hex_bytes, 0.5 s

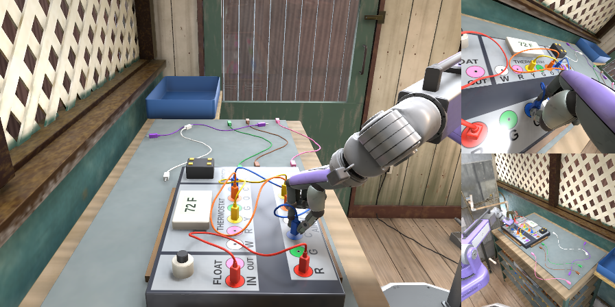R 123 391 572, -13 99 -7, -63 -3 77, 0, tips 14 41 121, 16 61 122, 7 32 70, -8 29 64, -17 31 57. Base. Camera 467, 0 40 92, 100 0 0

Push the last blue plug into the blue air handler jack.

7E47FE85386D80B59CFEF7FB7F380E8008017F3800800800800800800800800800800800800
